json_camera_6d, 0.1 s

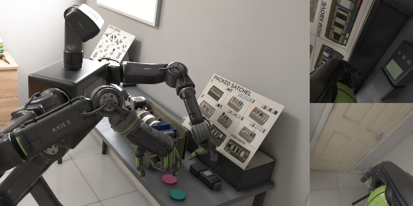R 9 167 785, 5 93 37, 100 -3 -7, 41, tips 15 8 124, 15 85 126, 6 44 74, -10 41 66, -22 39 59. L 192 228 1400, -38 61 70, -83 10 -54, 50, tips 15 -2 125, 15 -91 126, 6 -44 74, -10 -40 66, -21 -39 60. Base. Camera 814, 12 -92 -38
{"right": {"position": [0.009, 0.167, 0.785], "rotation": [0.055, -0.375, 0.925, 0.997, -0.029, -0.072], "gripper": 0.041, "thumb": [0.015, 0.008, 0.124], "index": [0.015, 0.085, 0.126], "middle": [0.006, 0.044, 0.074], "ring": [-0.010, 0.041, 0.066], "little": [-0.022, 0.039, 0.059]}, "left": {"position": [0.192, 0.228, 1.400], "rotation": [0.399, 0.790, -0.466, -0.833, 0.099, -0.545], "gripper": 0.050, "thumb": [0.015, -0.002, 0.125], "index": [0.015, -0.091, 0.126], "middle": [0.006, -0.044, 0.074], "ring": [-0.010, -0.040, 0.066], "little": [-0.021, -0.039, 0.060]}, "base": [0.000, 0.000, 0.000]}

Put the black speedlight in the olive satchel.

{"right": {"position": [0.009, 0.167, 0.785], "rotation": [0.055, -0.374, 0.926, 0.997, -0.030, -0.072], "gripper": 0.042, "thumb": [0.015, 0.008, 0.124], "index": [0.015, 0.086, 0.126], "middle": [0.006, 0.044, 0.074], "ring": [-0.010, 0.041, 0.065], "little": [-0.021, 0.039, 0.059]}, "left": {"position": [0.190, 0.239, 1.404], "rotation": [0.402, 0.788, -0.466, -0.834, 0.105, -0.542], "gripper": 0.050, "thumb": [0.015, -0.003, 0.124], "index": [0.016, -0.091, 0.125], "middle": [0.006, -0.044, 0.075], "ring": [-0.010, -0.040, 0.067], "little": [-0.021, -0.039, 0.059]}, "base": [0.000, 0.000, 0.000]}
